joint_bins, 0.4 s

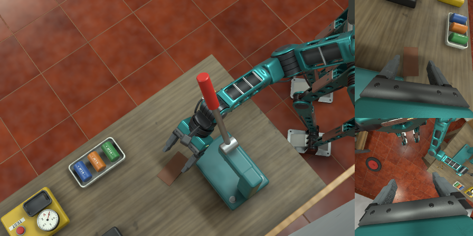R joints 158 0 -103 58 -23 115 -115, 283 27 553, 0 0 -100, 0 100 0, 94. L joints 42 -6 47 85 144 66 1, 548 520 54, 44 52 -73, 76 -65 0, 72. Torso joints 233. Camera 429 850 1379, 10 -32 -94, -99 -14 -5

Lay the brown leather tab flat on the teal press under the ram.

128 128 128 128 128 128 128 255 122 133 133 112 134 111 131 195 128
